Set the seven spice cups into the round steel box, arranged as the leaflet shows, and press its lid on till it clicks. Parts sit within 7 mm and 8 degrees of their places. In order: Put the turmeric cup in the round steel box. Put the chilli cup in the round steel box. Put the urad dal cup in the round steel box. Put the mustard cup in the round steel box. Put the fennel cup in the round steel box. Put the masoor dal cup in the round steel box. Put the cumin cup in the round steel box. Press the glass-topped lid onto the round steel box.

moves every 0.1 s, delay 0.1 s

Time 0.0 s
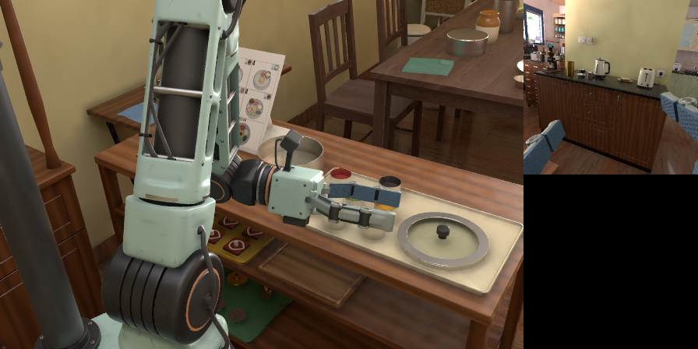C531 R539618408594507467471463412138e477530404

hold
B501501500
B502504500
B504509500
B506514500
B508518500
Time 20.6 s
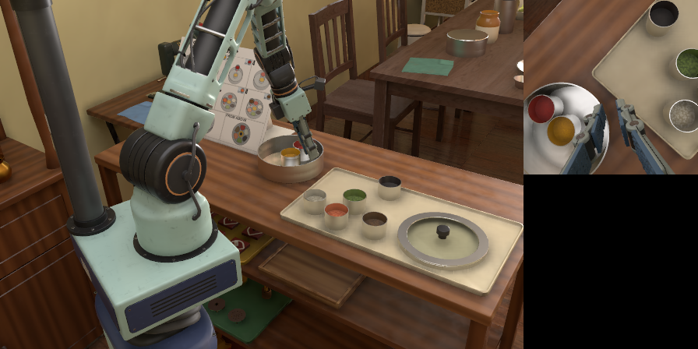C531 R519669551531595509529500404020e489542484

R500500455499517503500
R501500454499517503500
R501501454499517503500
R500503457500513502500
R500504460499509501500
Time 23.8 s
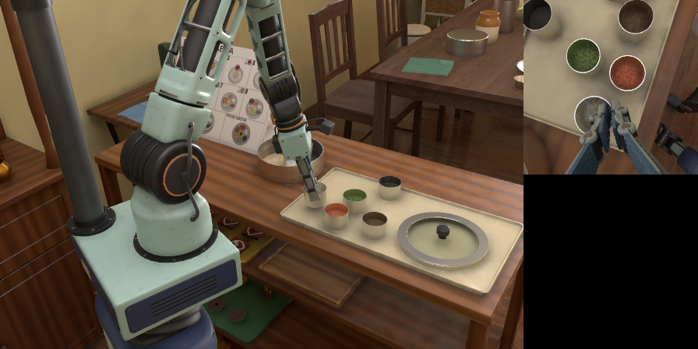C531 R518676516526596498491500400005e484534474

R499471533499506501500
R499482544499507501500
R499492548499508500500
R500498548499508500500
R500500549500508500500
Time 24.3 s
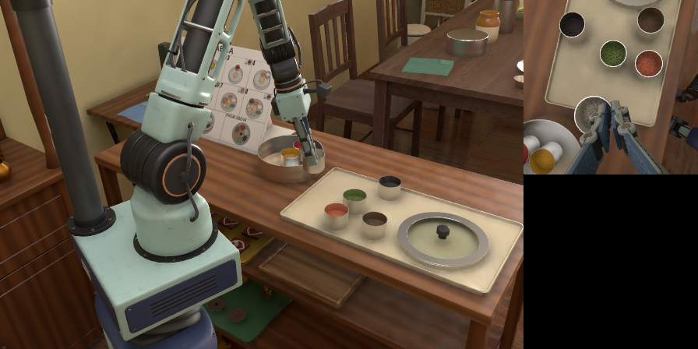C531 R518662534525597493480498402005e485536477

R499501549500508500500
R499501548500507499500
R499503546500506499500
R500506542501505500500
R500509533
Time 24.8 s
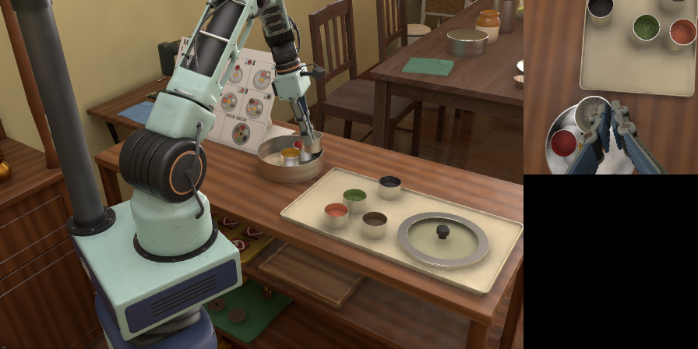C531 R519663560523596487466496406005e489551495

R500511520
R500509509501500499500
hold
R500501500
hold
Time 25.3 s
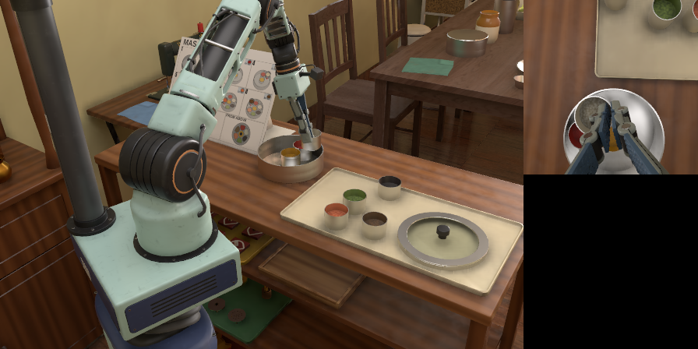C531 R519667571523596487464496407005e489560503

hold
R501502500
R501505500
R501510500
R500515500
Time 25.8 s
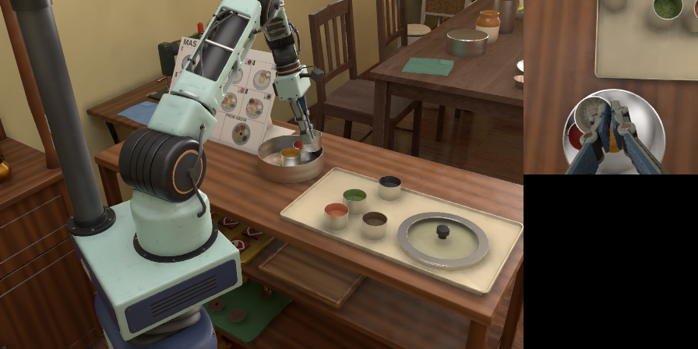C531 R519668570523596487464497407005e489560503

R500519500
R500520500
R500520500
R500518500
R500513500
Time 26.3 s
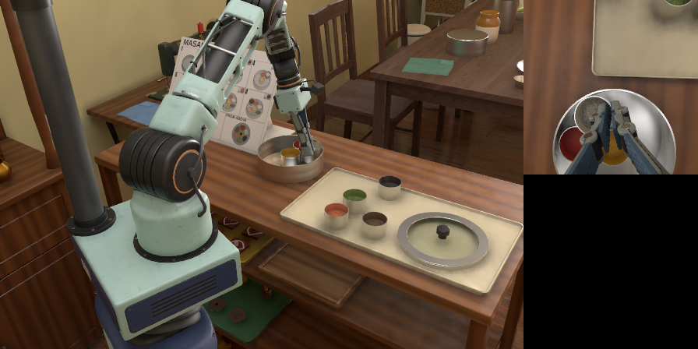C531 R519678570523596487464496407005e490565506

R500508500
R499504500
hold
R500500500
hold
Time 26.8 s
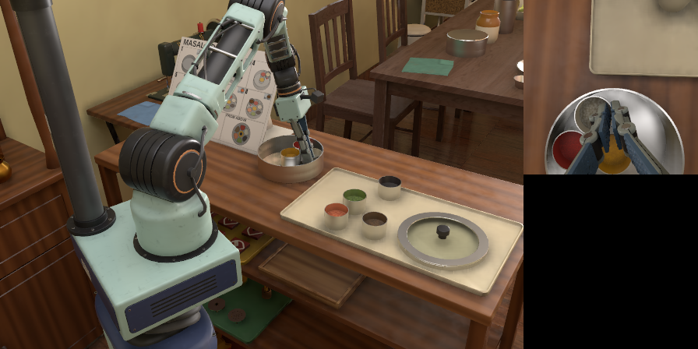C531 R519683570523596487464497407005e490567507

R500500500500500500514
hold
hold
hold
R500498500
R500488500
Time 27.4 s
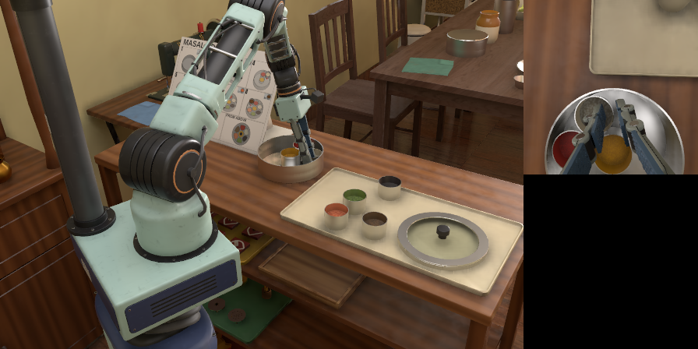C531 R519683570523596487464497407020e490567507

R502477499500501500500
R509472492502506502500
R516475486505512503500
R519483485507516504500
R516492486507516504500
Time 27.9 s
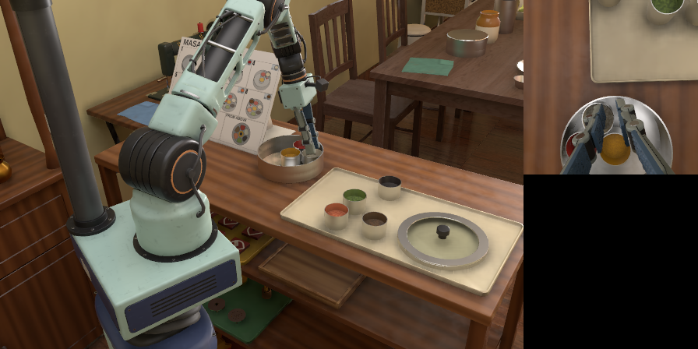C531 R523672567521597489455500411020e492559501

R515497487507516504500
R515498487507517504500
R516499487507517504500
R516500487507516504500
R516499487507517504500
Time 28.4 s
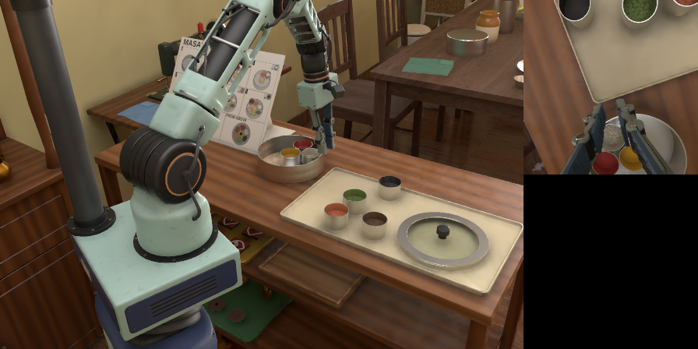C531 R532670559511599499427508432020e498553489

R515499487507517504500
R516500487507516504500
R516500487507516504500
R516500487507516504500
R516500487507517504500
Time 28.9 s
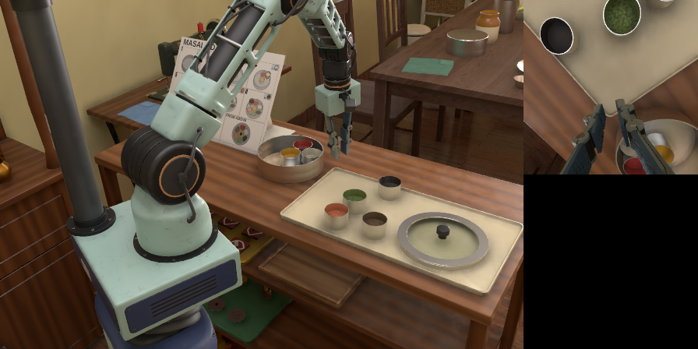C531 R539670552506599509411510456020e502550482

R516500487507516504500
R515500487507516503500
R515499488507516503500
R516499487508516504500
R516500487508517504500
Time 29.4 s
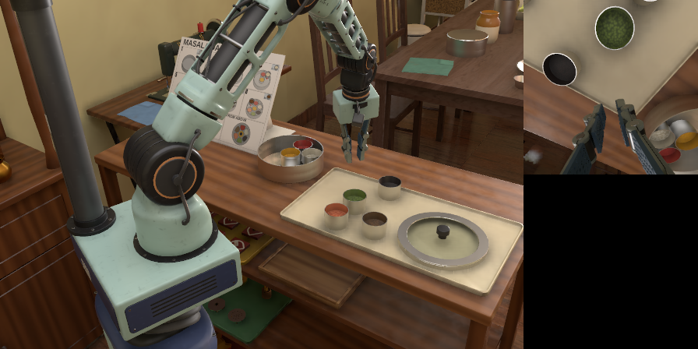C531 R547669545505598522401508487020e506547472

R517501486507516504500
R519502484506515504500
R523504481506514503500
R519506483504509502500
R513507489
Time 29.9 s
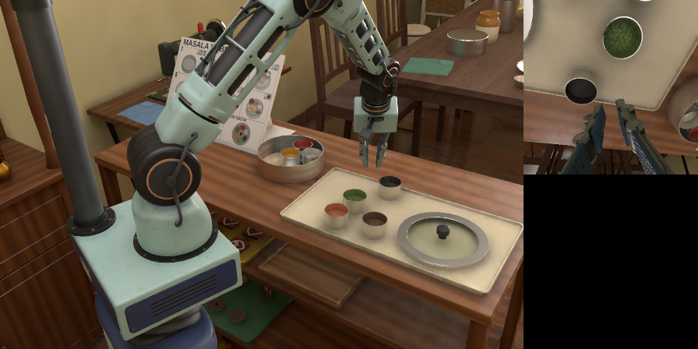C531 R558670536507594533401501517020e510547462

R507505495
R502502499500500500500
hold
hold
R500507499
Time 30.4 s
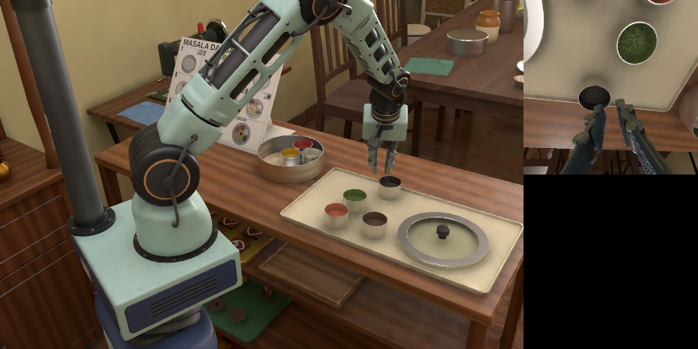C531 R561672533507594534402500520020e513548460

R500514498
R500519499
R500520500
R499517500
R500511500
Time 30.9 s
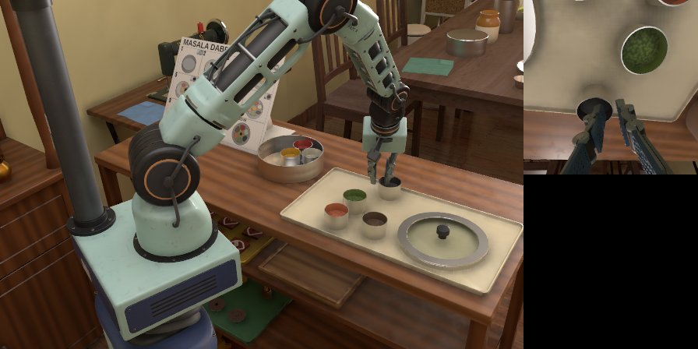C531 R561681532507594534402500520020e517553461

R500505500
hold
hold
R500500500500500500480
hold
hold
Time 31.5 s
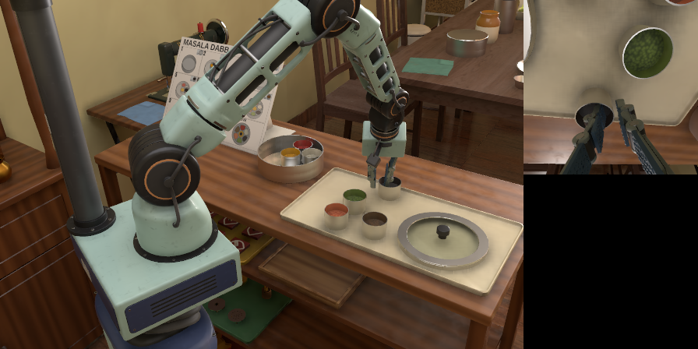C531 R561683532507594534402500520019e517554462

hold
hold
hold
R500497500
R500488500
